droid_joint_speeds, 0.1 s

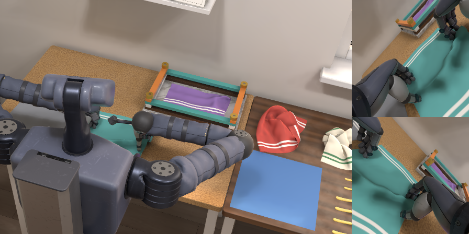R joints 78 34 -92 127 -142 84 -96, 450 -47 795, 2 0 -100, 98 21 2, 35, tips 16 4 124, 21 53 125, 4 54 125, -12 52 122, -28 65 110. L joints 85 54 -101 134 39 -69 77, 449 141 795, 3 0 -100, -97 24 -3, 36, tips 16 0 124, 21 -53 125, 4 -50 125, -12 -55 122, -28 -58 110. Torso joints 559. Base. Camera -788 -426 2144, 71 15 -69, 28 -96 8

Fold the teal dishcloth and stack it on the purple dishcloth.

[0.00, 0.00, 0.00, 0.01, 0.00, 0.01, 0.00, 0.83, 0.000, 0.000, 0.000, 0.000, -0.021, -0.002, 0.000, -0.014, 0.001, 0.000, 0.000, 0.000, -0.001, -0.022, 0.000, 0.00, 0.00, 0.00, 0.01, 0.00, 0.00, 0.00, 0.81, 0.000, 0.000, 0.000, 0.000, 0.009, -0.001, 0.000, 0.011, 0.002, 0.000, 0.015, 0.000, -0.002, 0.019, 0.000, 0.000, 0.000, 0.000, 0.00]
